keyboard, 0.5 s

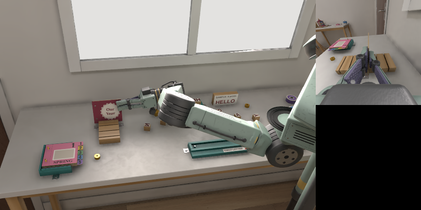R -142 718 1000, -97 17 -19, -17 9 98, 2. Base. Camera 815, 1 58 81, 100 -2 0

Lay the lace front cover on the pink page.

> a19 r56 s20 k14 e1 l4 x2
